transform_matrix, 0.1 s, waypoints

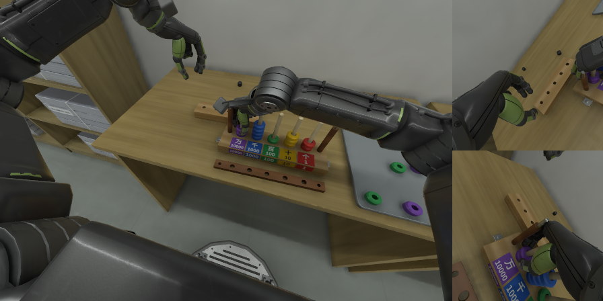R 471 90 867, 4 2 -100, 82 57 4, 27, tips 14 25 124, 23 65 125, 5 69 125, -10 43 55, -22 41 51. L 516 253 1002, 2 -2 -100, -91 42 -3, 32, tips 15 -23 124, 24 -70 125, 6 -71 126, -10 -40 66, -21 -40 59. Base. Camera 95 23 1224, 60 18 -78, 29 -96 0
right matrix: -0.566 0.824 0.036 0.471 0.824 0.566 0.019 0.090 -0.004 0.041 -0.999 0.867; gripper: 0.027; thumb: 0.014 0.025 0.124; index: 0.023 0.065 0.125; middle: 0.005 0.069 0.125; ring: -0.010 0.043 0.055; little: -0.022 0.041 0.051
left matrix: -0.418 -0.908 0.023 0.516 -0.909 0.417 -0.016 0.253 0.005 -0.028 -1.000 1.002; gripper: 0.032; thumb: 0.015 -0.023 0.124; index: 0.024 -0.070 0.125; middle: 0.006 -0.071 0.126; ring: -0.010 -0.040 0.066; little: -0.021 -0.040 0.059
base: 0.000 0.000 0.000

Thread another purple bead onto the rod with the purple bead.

right matrix: -0.569 0.821 0.037 0.470 0.822 0.569 0.016 0.091 -0.008 0.039 -0.999 0.867; gripper: 0.032; thumb: 0.014 0.022 0.124; index: 0.023 0.068 0.125; middle: 0.005 0.072 0.125; ring: -0.010 0.043 0.056; little: -0.021 0.041 0.051
left matrix: -0.427 -0.904 0.027 0.516 -0.904 0.426 -0.021 0.252 0.007 -0.033 -0.999 1.001; index: 0.024 -0.071 0.125
